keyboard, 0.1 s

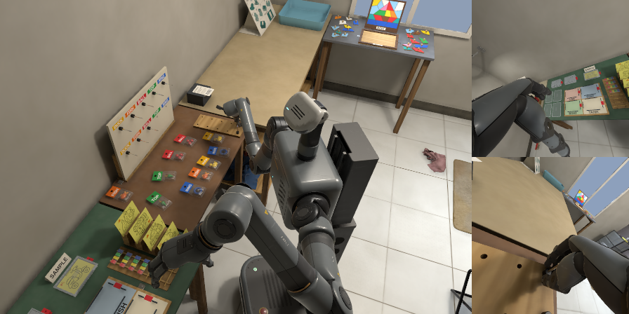R 48 1284 1525, 4 100 6, 60 -7 79, 13, tips 17 31 124, 25 62 124, 6 58 125, -14 58 121. L -109 744 379, 0 100 0, 99 0 15, 96, tips 17 13 122, 29 -106 123, 6 -107 125, -18 -107 121. Base. Camera 2098, 1 71 70, 100 -1 0

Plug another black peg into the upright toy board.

R> x7 thumb 0 1 0 index 0 -1 0 middle 0 -1 0 ring 0 -1 0
